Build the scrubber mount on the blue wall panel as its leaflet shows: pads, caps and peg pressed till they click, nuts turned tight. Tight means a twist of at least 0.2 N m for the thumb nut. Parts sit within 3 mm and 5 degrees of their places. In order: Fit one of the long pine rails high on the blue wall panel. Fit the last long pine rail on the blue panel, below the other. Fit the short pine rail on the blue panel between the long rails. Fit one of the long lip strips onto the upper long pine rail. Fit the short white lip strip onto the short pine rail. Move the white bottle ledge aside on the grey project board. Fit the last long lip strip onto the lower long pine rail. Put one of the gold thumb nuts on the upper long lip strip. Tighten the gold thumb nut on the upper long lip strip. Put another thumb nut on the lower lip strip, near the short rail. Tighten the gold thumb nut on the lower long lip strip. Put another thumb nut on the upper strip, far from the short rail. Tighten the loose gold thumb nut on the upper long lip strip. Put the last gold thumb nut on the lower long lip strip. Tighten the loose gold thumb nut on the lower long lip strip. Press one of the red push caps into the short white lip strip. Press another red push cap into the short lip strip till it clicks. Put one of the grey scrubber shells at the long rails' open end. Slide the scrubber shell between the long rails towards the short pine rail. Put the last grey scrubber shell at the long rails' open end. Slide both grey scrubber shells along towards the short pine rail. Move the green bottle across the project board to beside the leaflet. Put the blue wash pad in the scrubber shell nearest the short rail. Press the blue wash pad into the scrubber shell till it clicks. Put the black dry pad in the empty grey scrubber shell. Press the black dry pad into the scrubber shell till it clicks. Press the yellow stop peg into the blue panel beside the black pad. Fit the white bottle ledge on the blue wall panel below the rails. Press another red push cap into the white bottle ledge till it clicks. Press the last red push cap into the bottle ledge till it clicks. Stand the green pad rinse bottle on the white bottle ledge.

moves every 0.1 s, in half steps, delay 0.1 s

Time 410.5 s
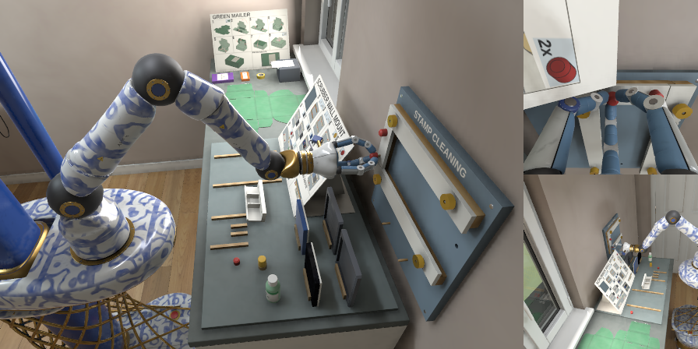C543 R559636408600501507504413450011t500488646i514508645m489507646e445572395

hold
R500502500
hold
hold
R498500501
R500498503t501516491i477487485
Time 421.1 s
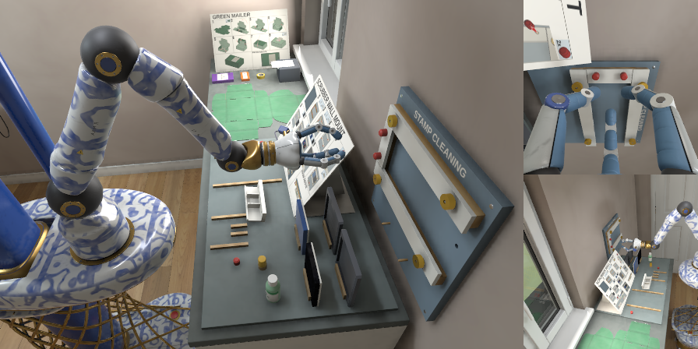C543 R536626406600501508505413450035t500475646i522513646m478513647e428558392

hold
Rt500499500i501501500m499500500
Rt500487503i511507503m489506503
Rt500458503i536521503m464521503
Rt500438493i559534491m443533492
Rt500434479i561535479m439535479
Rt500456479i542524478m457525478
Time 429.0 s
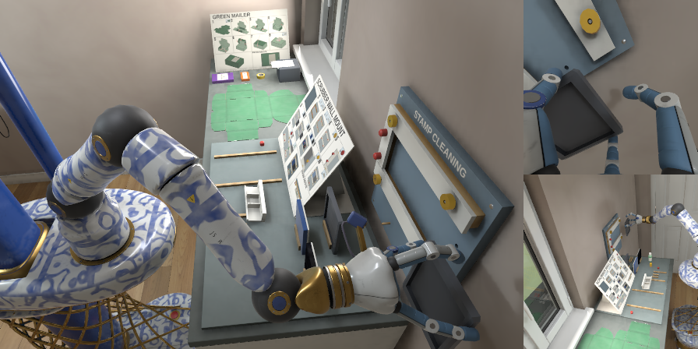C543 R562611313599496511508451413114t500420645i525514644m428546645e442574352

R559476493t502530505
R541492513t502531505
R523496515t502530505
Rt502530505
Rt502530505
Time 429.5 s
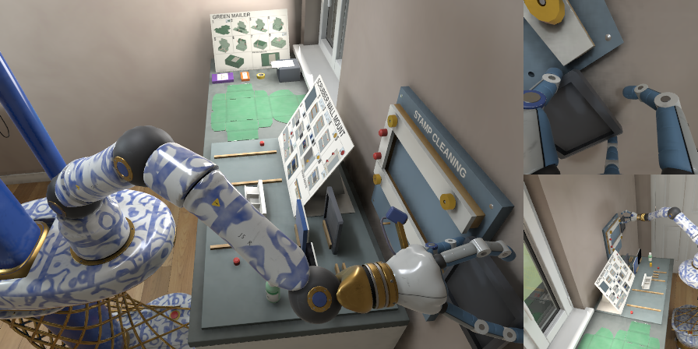C543 R573606312599495511507451413114t500420645i525514644m427546645e448582350

Rt502531505m526463507
R500500503499500498500t502531505
R503498503499500496500t502531505
R504496502501502492500t502530504
R505496503501502492500t502530505
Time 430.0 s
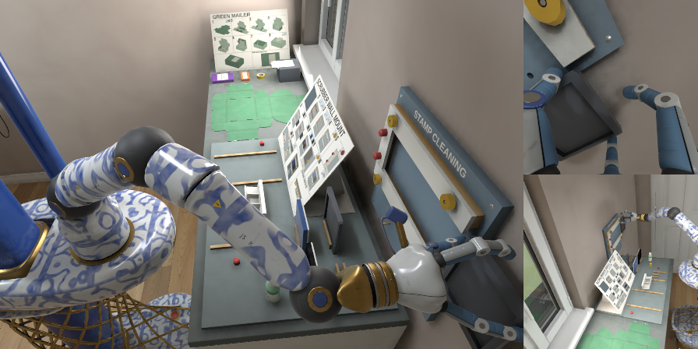C543 R574606312599492510505451413114t500420645i525514644m426546644e448582350

R505498503t502530505
R505498503t502531505
R504498505t502531505
R501498507t502531505
R499498511t502530505
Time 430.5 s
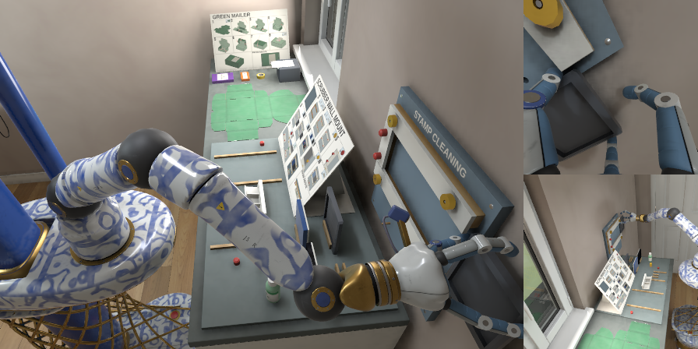C543 R575606313599490510503451413114t500420645i525514644m426546644e449583350

R500500513t502530505
R500500513t502530505
R499500508t502531505
Rt502530505
R501498502t502530505
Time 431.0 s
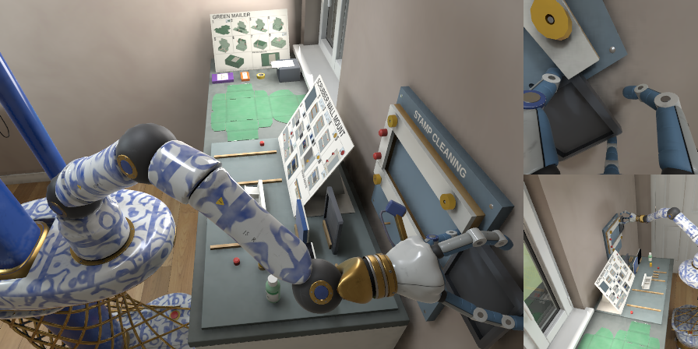C543 R574606316599490510503451413114t500420645i525514644m426545644e449582351

Rt502530505
Rt502531505
Rt502531505
R498498504t502531505
R497498513498500501500t502530505
R497498521t502530505
R496498527t502530505e498486523
R497498528501502502500t502531505
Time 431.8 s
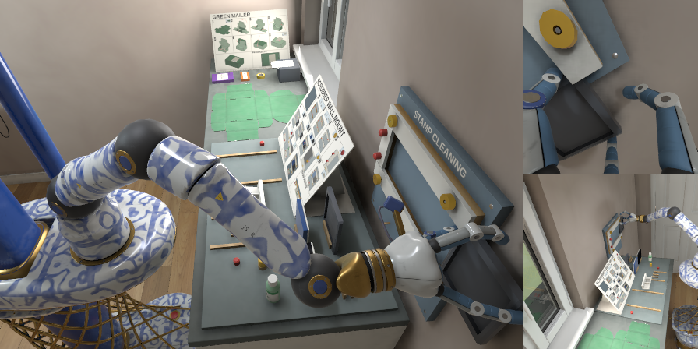C543 R574606319599491510504450413114t500420645i525514644m426545644e448579354

R497498528t502531505
R495500519t502530505
R498500510t502530505
Rt502530505m528464508
R498498501500498500500t502530505
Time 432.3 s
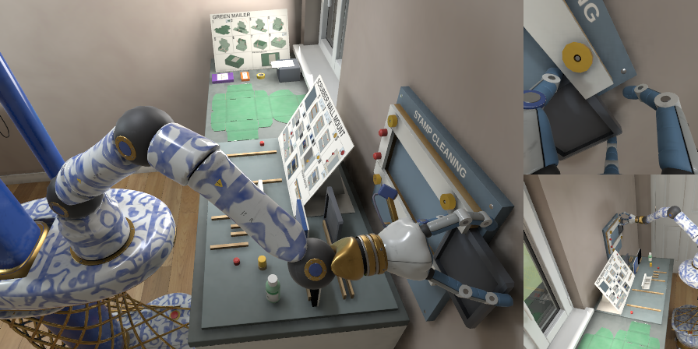C543 R573606324599491509503451413114t500420645i525514644m426545644e447577357

Rt502530505
Rt502530505
Rt501515504m516484507
Rt500501500m500500501
Rt500499500i501501500m499500500
Rt500498500i502501500m499500499
Rt500498500i503502500m500499499
R500500500t500498499i503502500m498500498
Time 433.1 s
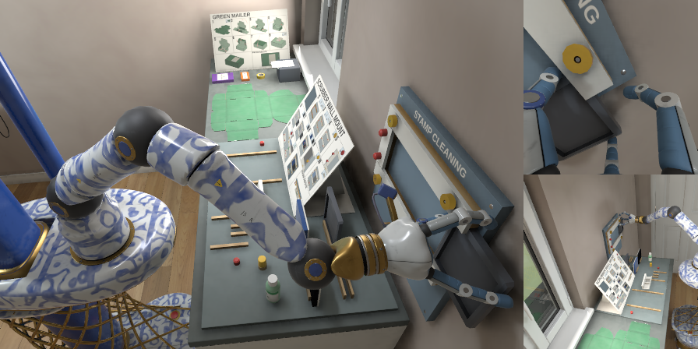C543 R573606324599491510504451413119t500417645i526515645m424547643e447577357

Rt500498500i512507501m493502495
Rt500496500i522513502m487504490
Rt500493497i530517502m482507485
Rt500490494i533519501m482508485
Rt500491494i530517496m491505493
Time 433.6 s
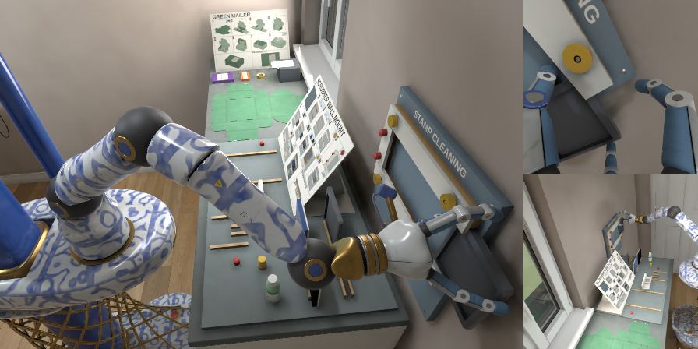C543 R573606324599491510504450413142t500411643i551530648m411551633e447577357

Rt500496497i523513493m494504496
Rt500501501m498501499
Rt500504502m502499501
Rm504498503
Rm504498503
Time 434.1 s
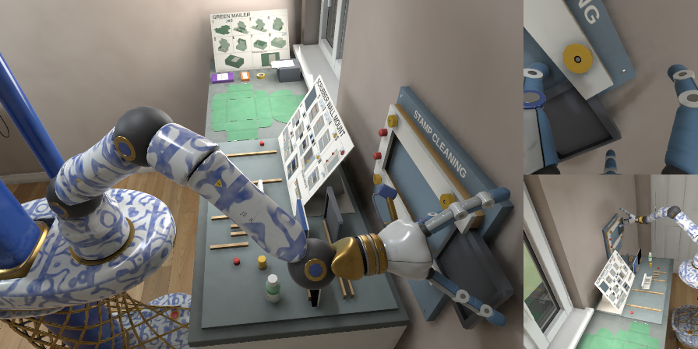C543 R573606324599491510504451413142t500407640i579545641m405554630e447577357

Rm504498503
Rm505497503
R500498500500498503500m505497503
R498496501498492510500m504497503
R496496508497490513500m504498503
R494498518499488511500m504498503
